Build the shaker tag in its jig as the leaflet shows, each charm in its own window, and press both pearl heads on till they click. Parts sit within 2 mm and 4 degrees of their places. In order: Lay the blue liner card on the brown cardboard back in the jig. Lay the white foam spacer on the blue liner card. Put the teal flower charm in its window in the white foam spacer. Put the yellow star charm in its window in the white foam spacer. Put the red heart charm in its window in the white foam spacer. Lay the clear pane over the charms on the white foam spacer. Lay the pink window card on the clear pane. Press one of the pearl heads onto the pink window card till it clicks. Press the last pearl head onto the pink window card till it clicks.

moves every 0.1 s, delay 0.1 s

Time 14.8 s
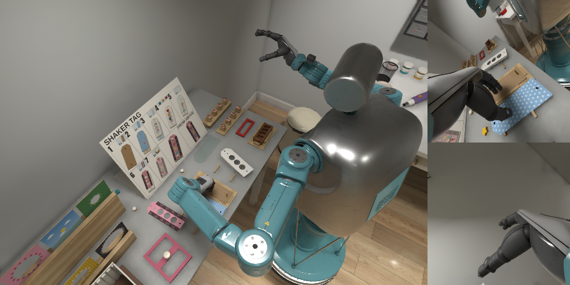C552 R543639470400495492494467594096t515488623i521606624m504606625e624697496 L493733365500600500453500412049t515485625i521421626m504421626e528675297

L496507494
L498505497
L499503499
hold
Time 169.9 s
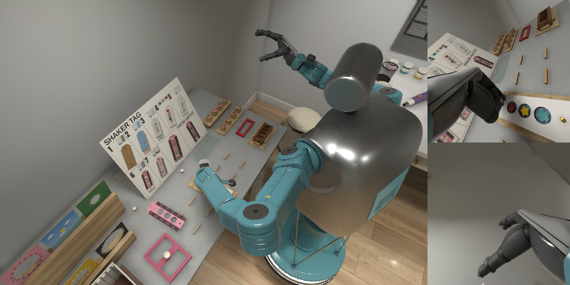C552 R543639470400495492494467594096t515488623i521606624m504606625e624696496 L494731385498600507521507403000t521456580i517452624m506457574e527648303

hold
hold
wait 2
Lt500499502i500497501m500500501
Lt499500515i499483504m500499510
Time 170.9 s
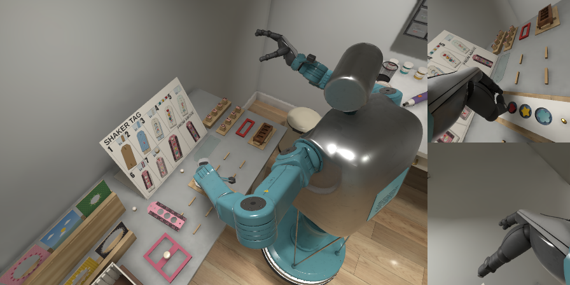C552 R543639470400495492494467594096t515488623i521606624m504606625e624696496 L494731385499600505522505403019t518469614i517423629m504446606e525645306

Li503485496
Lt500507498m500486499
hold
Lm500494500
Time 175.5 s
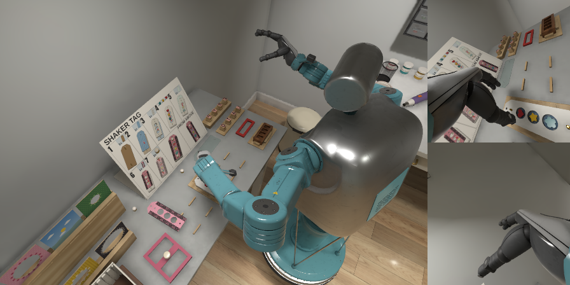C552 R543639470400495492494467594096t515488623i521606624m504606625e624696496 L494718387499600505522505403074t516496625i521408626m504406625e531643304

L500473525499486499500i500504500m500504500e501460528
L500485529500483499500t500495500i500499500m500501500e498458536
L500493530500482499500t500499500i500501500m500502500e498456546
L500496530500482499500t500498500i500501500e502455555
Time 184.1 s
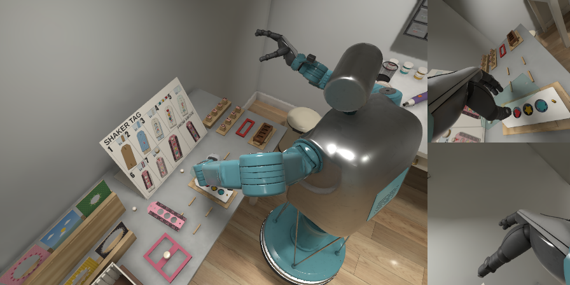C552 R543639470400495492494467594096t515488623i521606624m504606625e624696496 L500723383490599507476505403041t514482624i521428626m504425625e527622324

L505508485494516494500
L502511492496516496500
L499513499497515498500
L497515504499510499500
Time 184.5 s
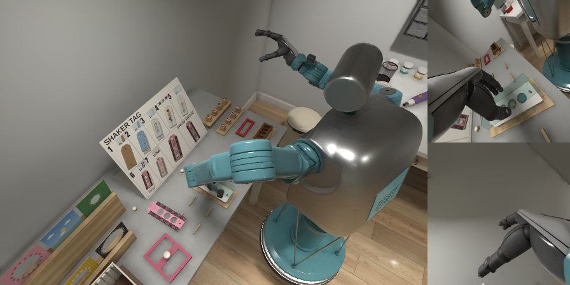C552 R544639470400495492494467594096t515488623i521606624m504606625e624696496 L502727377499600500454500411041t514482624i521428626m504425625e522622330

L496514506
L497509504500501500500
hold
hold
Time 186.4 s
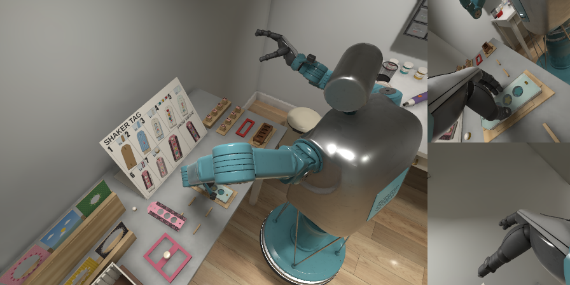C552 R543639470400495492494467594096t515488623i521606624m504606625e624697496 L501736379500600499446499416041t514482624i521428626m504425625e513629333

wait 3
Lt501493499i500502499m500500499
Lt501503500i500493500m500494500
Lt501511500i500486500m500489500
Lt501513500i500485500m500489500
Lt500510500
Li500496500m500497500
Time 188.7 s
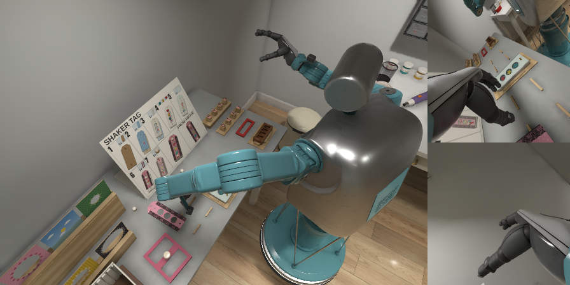C552 R544639470400495492494467594096t515488623i521606624m504606625e624696496 L478726362492600501448496415067t515494624i521412626m504413625e515630328

L459509472499500491500
L463512476499500491500
L477515484499499494500
L492516494
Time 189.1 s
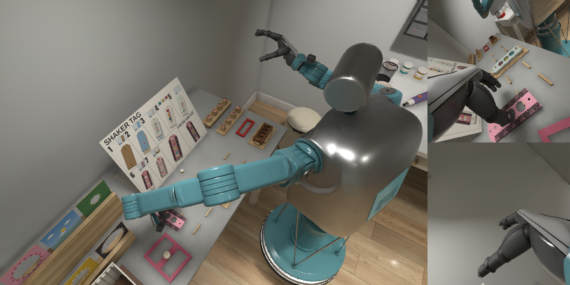C552 R543639470400495492494467594096t515488623i521606624m504606625e624696496 L461730350504600500448503415067t515494624i521412626m504413625e503647328

L499511500
L500504501499500501500
L500501500
hold
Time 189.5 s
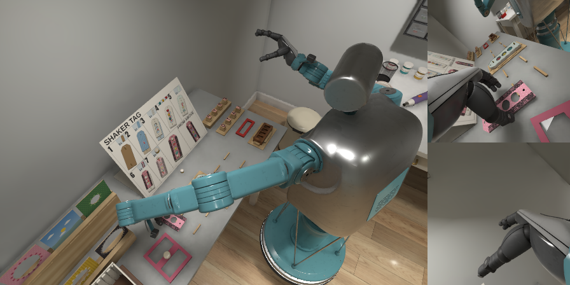C552 R543639470400495492494467594096t515488623i521606624m504606625e624696496 L459734348506600500449503414067t515494624i521412626m504413625e501653328

hold
hold
L500501500t500496500i500504500m500503500
L500503500t500495500i500502500m500501500
L500505501499500501500t500498500i500501500m500501500
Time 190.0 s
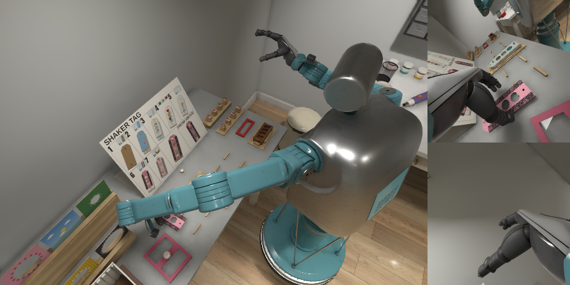C552 R543639470400495492494467594096t515488623i521606624m504606625e624696496 L459735348506600499449502414064t515493624i521414626m504414625e501653328

L501506501t500498500i500501500m500501500
L501506500499500501500t500495500i500503500m500503500
L500506500t500499500i499500500m500501500
L500506500t500501500i500501500
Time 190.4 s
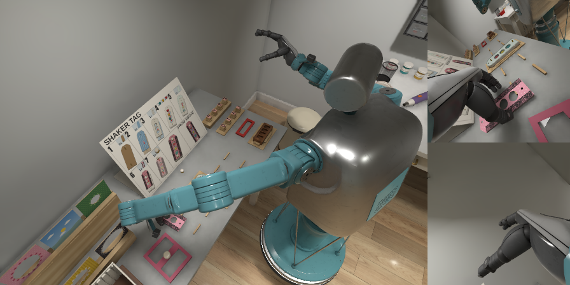C552 R543639470400495492494467594096t515488623i521606624m504606625e624696496 L460737348505600498449501414058t515489624i521416626m504416625e501653328

L500505500
L500504500
L500503500
hold
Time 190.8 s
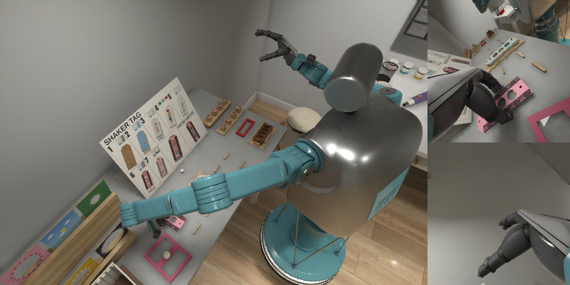C552 R543639470400495492494467594096t515488623i521606624m504606625e624696496 L460739348505600498449501414060t515491624i521416626m504415625e501655328

L500500500
hold
Lt500497500i500502500m500503500
Lt500495500i500504500m500505500
Li500504500
Lt500495500i500505500m500505500
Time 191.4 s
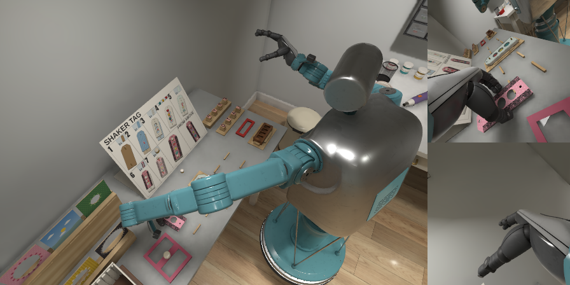C552 R543639470400495492494467594096t515488623i521606624m504606625e624696496 L460739348505600498449501414054t515488624i521418626m504419625e501655328

Lt500496500i500505500m500505500
Lt500496500i500505500m500505500
Lt500496500i500506500m500505500
Lt500496500i500506500m500505500
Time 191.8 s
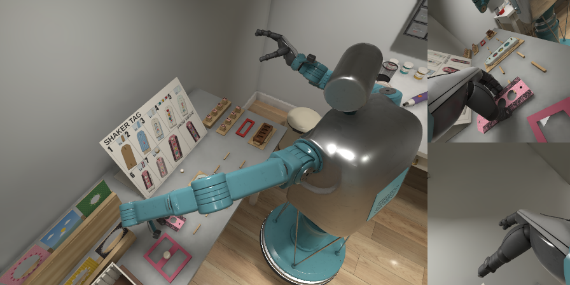C552 R543639470400495492494467594096t515488623i521606624m504606625e624696496 L460739348505600498449501414044t515483624i521424626m504424625e501655328

Lt500501500i500506500m500505500
Li500506500m500501500
Li500506500
Li500506500m500499500
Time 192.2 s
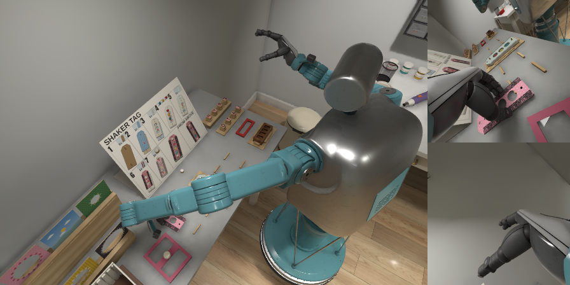C552 R544639470400495492494467594096t515488623i521606624m504606625e624696496 L460739348505600498449501414041t515485625i521430626m504427625e501655328

Lt500495500i500503499m500502500
Lt500491499i500505498m500504499
Lt501487499i500507498m500505499
Lt501487498
hold
L500500500
L500496500
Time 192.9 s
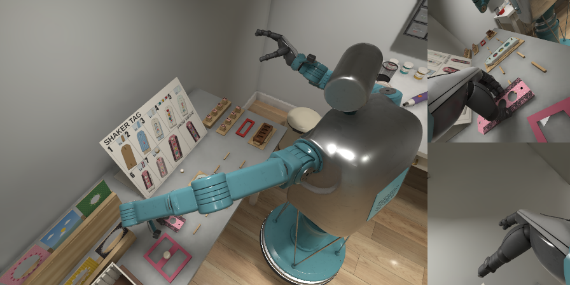C552 R543639470400495492494467594096t515488623i521606624m504606625e624696496 L460739348505600498449501414041t515485625i521430626m504427626e501655328

L500491500
L501481501
L504475503500500501500
L518475511500500505500
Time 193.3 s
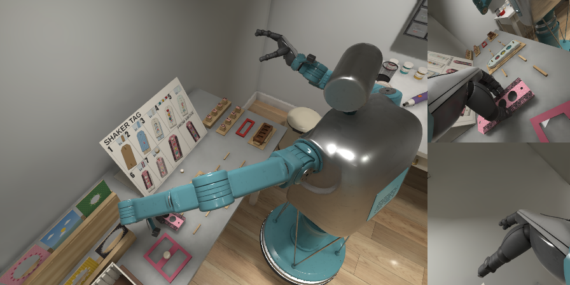C552 R543639470400495492494467594096t515488623i521606624m504606625e624696496 L460733348504600498449500414041t515484625i521430626m504427626e502652328

L533480520501500509500
L543486525502501510500
L545491526502501509500
L545496527502501506500
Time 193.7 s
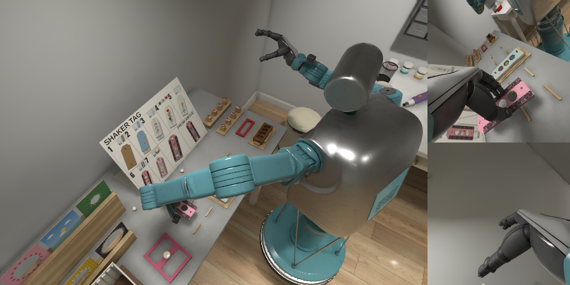C552 R544639470400495492494467594096t515488623i521606624m504606625e624696496 L473726357492600499448495415041t515484625i522430626m504427626e512634327

L545499528
L544502529501501497500
L543505528501501494500
L540508526501501492500
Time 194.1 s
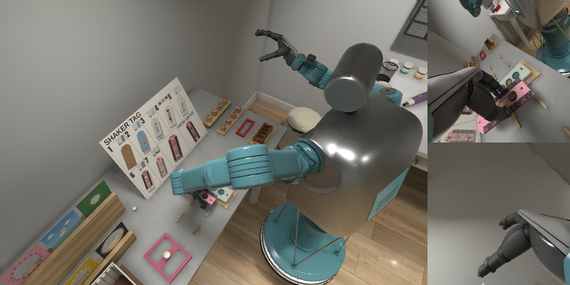C552 R544639470400495492494467594096t515488623i521606624m504606625e624696496 L492726369490600500448495415041t515484625i522430626m504427626e521624328

L535509523500501492500
L522512514500501494500
L510513506
L502509501501500499500
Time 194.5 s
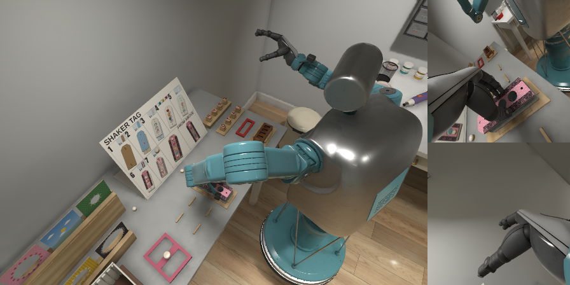C552 R544639470400495492494467594096t515488623i521606624m504606625e624696496 L504731377499600500447500415041t515484625i522430626m504427626e519624330

L500503500
hold
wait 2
L500501500
L499502500501499500500
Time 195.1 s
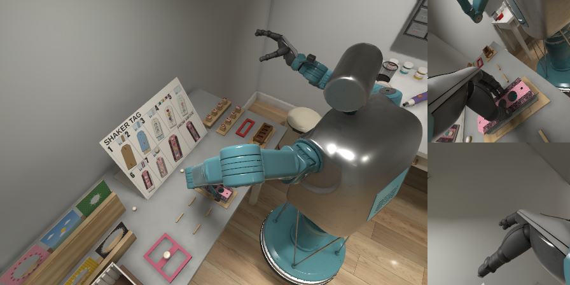C552 R543639470400495492494467594096t515488623i521606624m504606625e624696496 L505732377500600501447501415041t515484625i522430626m504427626e518626330

L499503500
L500504500
L500505500
L500505500
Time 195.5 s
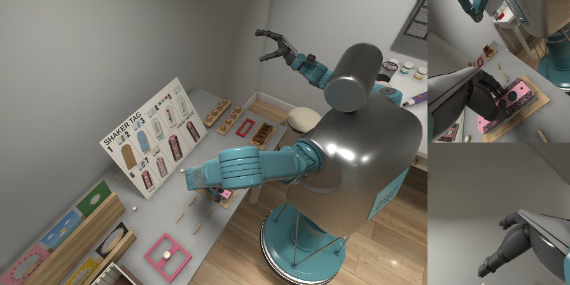C552 R543639470400495492494467594096t515488623i521606624m504606625e624696496 L504734377500600502447501415041t515484625i522430626m504427626e517627329

L500505500
L500505500
L500504500
L500500500
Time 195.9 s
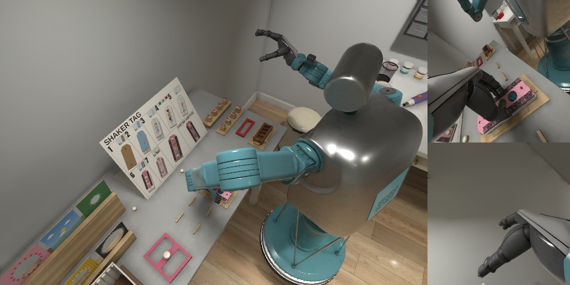C552 R544639470400495492494467594096t515488623i521606624m504606625e624696496 L504735377500600502447501415041t515485625i522430626m504427626e516629329

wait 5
Lt501489499i499506499m500503499
Lt501495500i499498500m500497500
Lt501505500i500487500m500489500
Lt501510500i500483500m500486500
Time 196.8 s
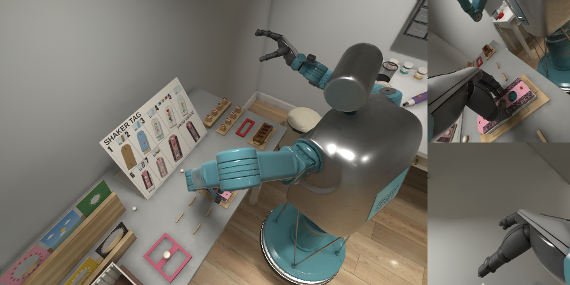C552 R543639470400495492494467594096t515488623i521606624m504606625e624696496 L504735377500600502447501415041t515484625i521430626m504427626e516629329

Lt500512499i500484499
L500500500t500510499i500492499
Lt500504500
Lt500500501
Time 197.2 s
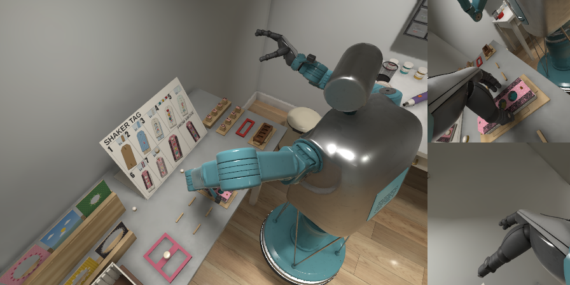C552 R543639470400495492494467594096t515488623i521606624m504606625e624696496 L504735377500600502447501415066t515494624i521413625m504413626e516629329

Lt500498500
hold
L500497500t500499500
L500491500
L500484500
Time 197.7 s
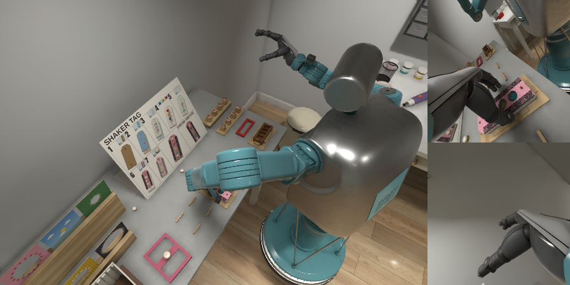C552 R543639470400495492494467594096t515488623i521606624m504606625e624696496 L504735377500600502447501415066t515494624i521412625m504413626e516628329

L500477500
L500475500
L500480500
L500487500e510495496
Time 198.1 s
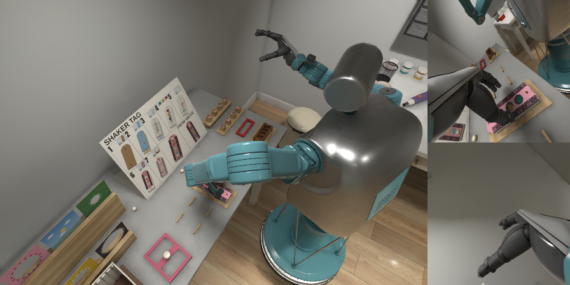C552 R543639470400495492494467594096t515488623i521606624m504606625e624696496 L504726377499600502447501415066t515494625i521412625m504413626e522622330

L500494500
hold
hold
hold
Lt500501500i499498501m500503499
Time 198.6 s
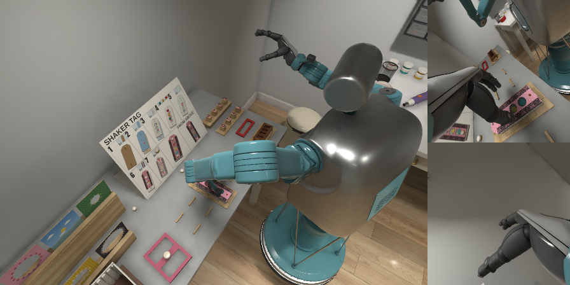C552 R543639470400495492494467594096t515488623i521606624m504606625e624697496 L504722377500600502447501415066t515494625i521412625m504413626e525621329

Lt500506500i498493501m500518492
Lt500513500i496487500m501534476
Lt500516499i495485498m502537460
Lt500513498m502525458
Lm501511472
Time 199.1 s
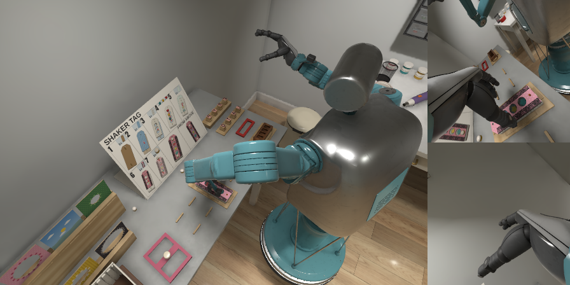C552 R543639470400495492494467594096t515488623i521606624m504606625e624697496 L504723377500600502447501415068t515506625i518399625m505445603e524621329

hold
Lm500501496
Lt500494501i500501500
L499500501501500502500t500488502i500507502
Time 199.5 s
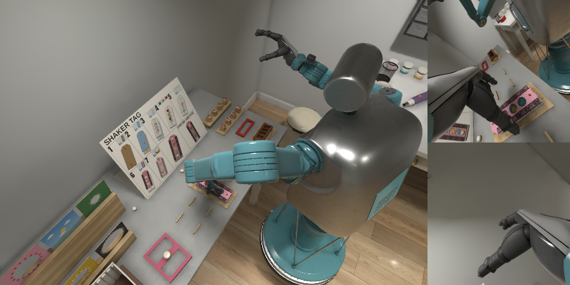C552 R543639470400495492494467594096t515488623i521606624m504606625e624697496 L504723377500600502447501415072t515512623i515395624m506456575e524621329

L497500502501500504500t500485501i500511502e503502493
L494499503502500506500t500487496i500515499e504505488
L492499505503500508500t500489492i500512496e505505488
L490499506504500510500t501489484i500510490
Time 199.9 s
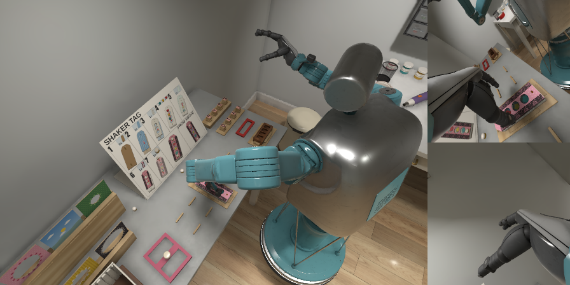C552 R543639470400495492494467594096t515488623i521606624m504606625e624696496 L502722378493600504447500415047t515495623i516409625m506456575e525622326

L489499507504500512500t501491485i501510483
L488499507504500513500t501490489i501510486
L488499507504500513500t501488495i501510491
L487500508505500513500i501510498
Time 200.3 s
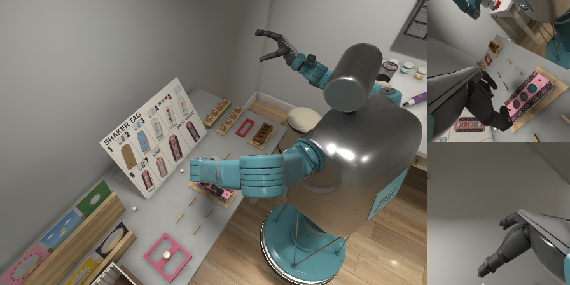C552 R543639470400495492494467594096t515488623i521606624m504606625e624697496 L497722381476597510448495415028t517483607i517423608m506456575e528624322

L485500509505500513500t500499499i500502499m500500499
L479501512503501511500t499504500i500501500m500500499
L473502515502501508500t500501500i500503500m500501500
L470504517500501501500m500500501
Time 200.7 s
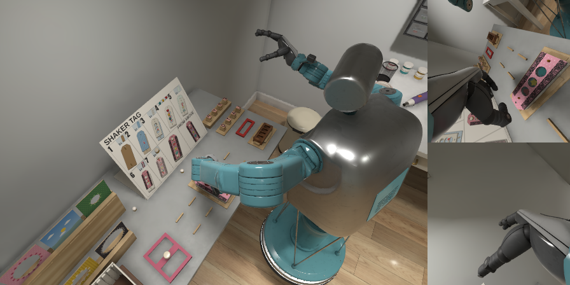C552 R544639470400495492494467594096t515488623i521606624m504606625e624697496 L489722386460590515448491415022t517479606i517428607m506456574e527626319

L470505516497500494500t500497500
L475505514496500489500t500499500i500501500
L480504512496500488500t500497499i500502499m500500499
L483504509495500488500t500497500i500500501m500500499
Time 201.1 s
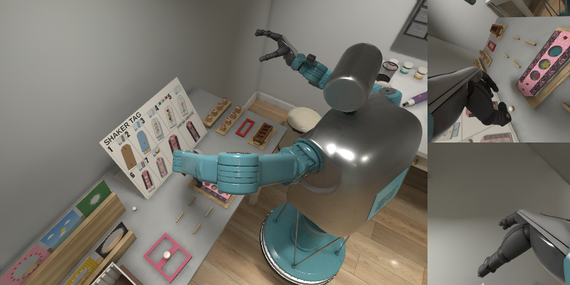C552 R543639470400495492494467594096t515488623i521606624m504606625e624696496 L477724392469594512447493416018t517477606i517432607m506456575e516630328

L484505508495500488500t500499500i500502500
L484507509495500488500i500499501
L484508509495501488500t500499500m500500501
L485514508496501488500i500499500
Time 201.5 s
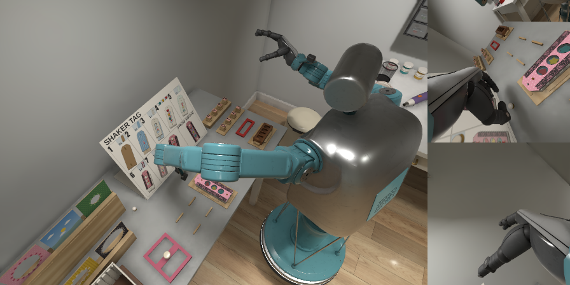C552 R543639470400495492494467594096t515488623i521606624m504606625e624696496 L471727396487599504445497416016t517475606i517432608m506456574e506634338

L487520507496500489500
L492525504
L497525502499500498500
L500521500
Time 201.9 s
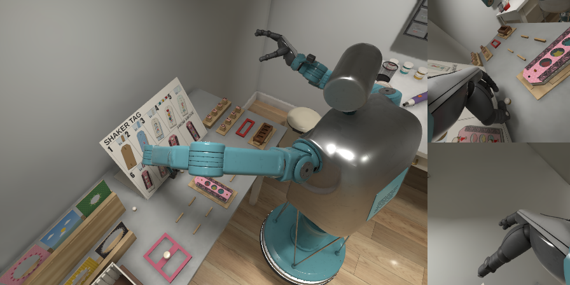C552 R543639470400495492494467594096t515488623i521606624m504606625e624696496 L467735398500600500445500417015t517474606i517432608m506457575e497644347

L500515500
L500508500
hold
hold
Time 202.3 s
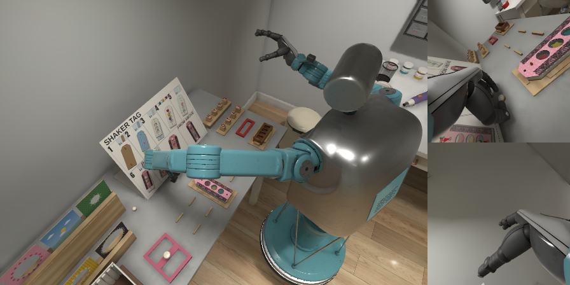C552 R543639470400495492494467594096t515488623i521606624m504606625e624696496 L467741398500600500445500417015t517474606i517432608m506457575e495649347

L500500500
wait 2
L500501501
L500502502
L500503503
L500504504
L499504505501500500500
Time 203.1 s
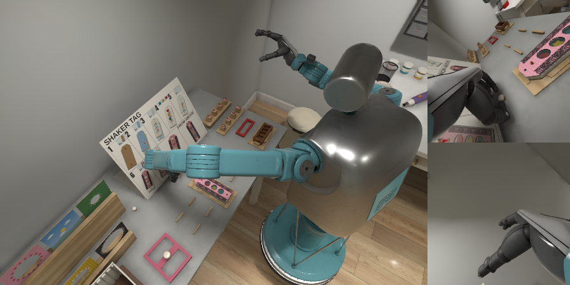C552 R543639470400495492494467594096t515488623i521606624m504606625e624697496 L467741398500600500445500417015t517474606i517432608m506457575e495649348

L499505503
L500505501
L500505500
L500505500
